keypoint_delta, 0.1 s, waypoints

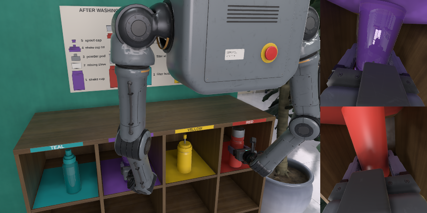R 417 633 1169, -16 14 98, -99 -1 -16, 71. L -151 657 1052, -25 14 96, -97 0 -25, 80. Base. Camera 1354, 0 32 95, 100 0 0

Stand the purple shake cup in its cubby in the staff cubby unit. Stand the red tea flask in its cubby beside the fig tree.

R493505539483499499503500498 L501502499509499503490500498 B500500500
